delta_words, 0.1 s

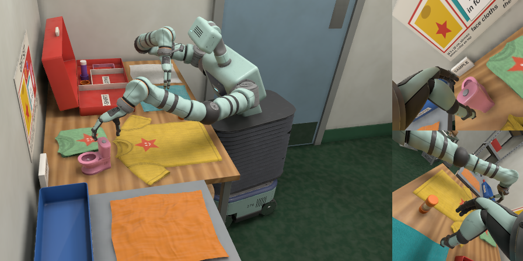R -75 739 1511, -1 100 1, 8 1 -100, 65, tips 13 1 105, 18 78 106, 4 78 105. L -260 758 1100, -12 99 -7, 84 13 52, 71, tips 13 3 104, 18 -81 105, 3 -81 105. Base. Camera 1671, 4 55 84, 100 -7 0

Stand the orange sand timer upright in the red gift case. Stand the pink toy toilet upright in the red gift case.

R right 27 down 3 near 16 ccw 6 open 1t500500500i500500500m500500500 L left 2 down 1 near 1 open 1t500500500i500500500m500500500 B500500500
